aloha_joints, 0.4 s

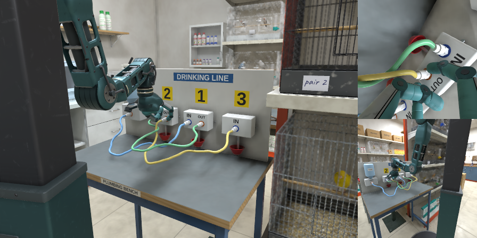R joints 10 9 101 0 -108 11, 516 -92 986, 63 -23 -74, 69 -26 67, 39, tips 0 30 107, 23 14 148, -22 13 148. Torso joints 845. Base. Camera -443 -371 1236, 95 21 -24, 21 -98 -2
[0.168, 0.150, 1.769, -0.002, -1.877, 0.187, 0.26, 0.000, 0.030, 0.107, 0.023, 0.014, 0.148, -0.022, 0.013, 0.148, 0.845, 0.000, 0.000, 0.000]

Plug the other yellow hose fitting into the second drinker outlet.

[0.167, 0.150, 1.770, -0.002, -1.877, 0.187, 0.26, 0.000, 0.030, 0.107, 0.022, 0.013, 0.152, -0.023, 0.014, 0.152, 0.845, 0.000, 0.000, 0.000]
